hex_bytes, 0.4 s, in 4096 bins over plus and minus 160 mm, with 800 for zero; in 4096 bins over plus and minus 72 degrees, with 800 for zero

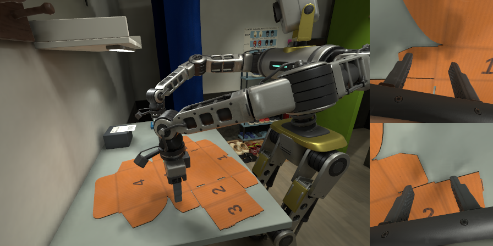R -129 371 733, 2 100 -6, -24 6 97, 60. L -52 372 427, -1 100 7, -24 -7 97, 60. Base. Camera 412, -2 36 93, 100 7 0

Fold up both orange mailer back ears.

8E36818158017F07297456D26A87E87FF80F729745800800800
